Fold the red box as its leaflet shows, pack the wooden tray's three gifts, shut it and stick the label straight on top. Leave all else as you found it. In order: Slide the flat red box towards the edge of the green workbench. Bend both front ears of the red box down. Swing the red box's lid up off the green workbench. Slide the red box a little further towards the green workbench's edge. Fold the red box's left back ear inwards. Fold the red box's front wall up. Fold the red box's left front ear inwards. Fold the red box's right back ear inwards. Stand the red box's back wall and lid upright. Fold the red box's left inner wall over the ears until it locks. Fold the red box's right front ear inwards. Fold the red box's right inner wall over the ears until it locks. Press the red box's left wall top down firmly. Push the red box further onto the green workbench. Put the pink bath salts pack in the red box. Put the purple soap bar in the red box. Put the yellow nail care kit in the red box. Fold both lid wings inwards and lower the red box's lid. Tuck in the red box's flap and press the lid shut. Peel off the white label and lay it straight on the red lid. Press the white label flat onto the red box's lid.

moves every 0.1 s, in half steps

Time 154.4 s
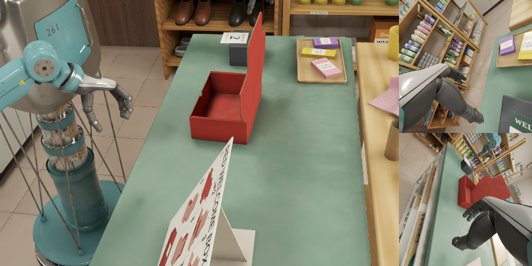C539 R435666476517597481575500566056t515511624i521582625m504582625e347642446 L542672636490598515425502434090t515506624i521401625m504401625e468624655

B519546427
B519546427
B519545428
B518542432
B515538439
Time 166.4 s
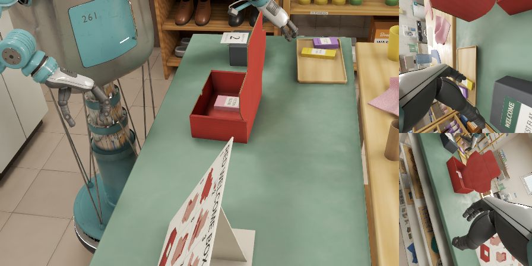C539 R420666479508597475596500529056t515511624i521582625m504582625e328642489 L551678604508579560415474545096t515513623i521399626m504393626e520622657

L629518571470450470500
L630522570462454476500
L632526568454456482500
L635530569446458485500
L616526560452466489500
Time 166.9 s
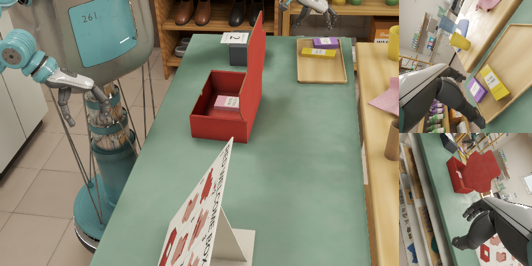C539 R420666479508597475596500529056t515511624i521582625m504582625e328642489 L584685621502596528401499510096t515513623i521399626m504393626e516619666

L579518541468480494500
L540510520482492496500
L516504508
hold
hold
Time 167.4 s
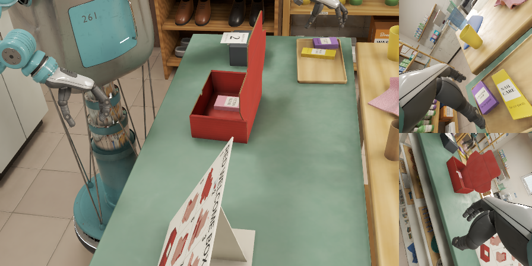C539 R420666479508597475596500529056t515511624i521582625m504582625e328642489 L592687625503598517400502504096t515513623i521399626m504393626e516619667

hold
L504518499t500496502i500499500m500503500e506500491
L508534501t500494502m500501500
L510548500t500490503i500503501m500503500
L507556502t500499500i500498499m500499499
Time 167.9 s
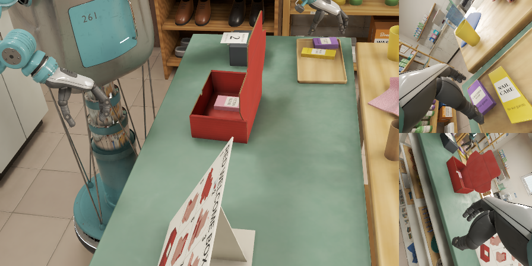C539 R420666479508597475596500529056t515511624i521582625m504582625e328642489 L593695625503598517400502504092t516505625i521399626m504396626e517621664

L503550500i500499500m500502500
L498540501t500505499
L488524501
L482510503t500501500
L478502504
